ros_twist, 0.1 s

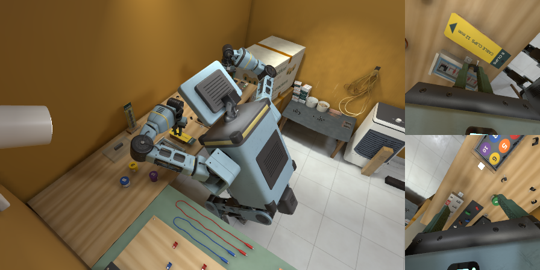R 433 -416 1005, 0 1 -100, 62 78 1, 110. L 435 93 901, -1 -1 -100, -94 -35 1, 22. Base. Camera -191 766 1827, 39 -58 -72, -82 -58 3

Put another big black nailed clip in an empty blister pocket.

right_twist: {linear: {x: 0.000, y: 0.000, z: 0.000}, angular: {x: 0.00, y: 0.00, z: 0.00}}
right_gripper: {position: 0.110}
left_twist: {linear: {x: 0.093, y: 0.196, z: -0.072}, angular: {x: 0.02, y: -0.03, z: -0.87}}
left_gripper: {position: 0.018}
cmd_vel: {linear: {x: 0.000, y: 0.000}, angular: {z: 0.00}}
